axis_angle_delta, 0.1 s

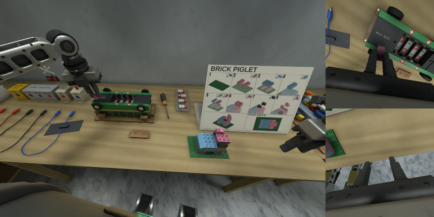R 350 -360 131, 0 0 -100, 18 -98 0, 46. L 427 394 157, 7 3 -100, 40 -92 0, 15. Base. Head 12 46. Camera 118 17 466, 67 15 -72, 21 -98 0

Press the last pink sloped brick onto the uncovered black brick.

right position: 0.0 0.0 0.0
left position: -1.6 -5.2 -0.3; rotation: -0.01 0.05 -1.00 10.0; gripper: 0.0
